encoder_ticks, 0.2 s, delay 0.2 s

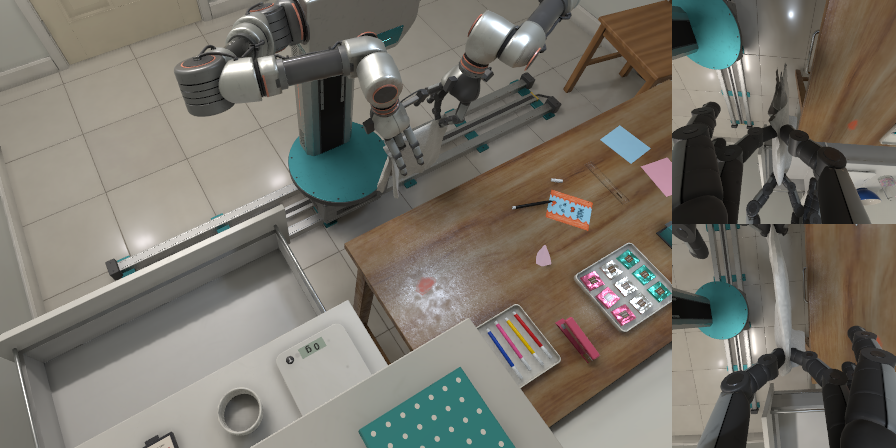R joints 118 44 -95 119 119 -78 74, 500 -142 982, -1 27 -96, 100 1 0, 0, tips 0 -6 146, 23 78 145, 0 11 148, -23 77 146. L joints 114 23 -99 90 -61 76 65, 501 0 983, 0 -27 -96, 100 1 0, 0, tips 0 4 145, 23 -78 145, 0 -13 147, -23 -77 145. Torso joints 527. Base. Camera 1056 -612 1857, -43 24 -87, 48 88 1
3394,2549,969,3403,3407,1155,2888,0,0,-6,146,23,78,145,0,11,148,-23,77,146,3348,2310,917,3076,1350,2914,2792,0,0,4,145,23,-78,145,0,-13,147,-23,-77,145,527,0,0,2048

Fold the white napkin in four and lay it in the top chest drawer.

3394,2553,969,3404,3408,1155,2886,0,0,14,135,23,77,145,0,-20,131,-23,77,146,3348,2306,917,3073,1351,2915,2793,0,0,-31,118,23,-79,145,0,37,106,-23,-78,145,527,0,-11,2048
